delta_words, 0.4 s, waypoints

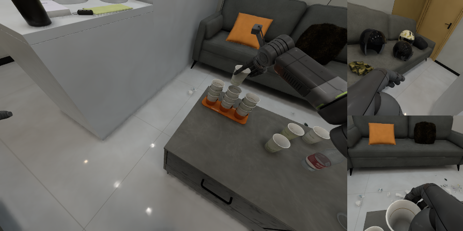R 358 317 556, -28 86 44, 85 0 53, 57, tips 15 9 125, 21 81 126, 4 81 126, -13 76 121, -28 77 109. L -357 205 123, -33 56 76, 92 0 40, 96, tips 15 12 123, 21 -106 124, 4 -106 125, -13 -107 122, -28 -104 102. Base. Camera 1029, 6 78 63, 100 -8 0

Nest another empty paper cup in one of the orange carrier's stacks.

R left 68 down 12 away 32 ccw 3 close 3t500501500i500499500m500500500r500500500l500501500 L right 0 tipaway 0 B500500501
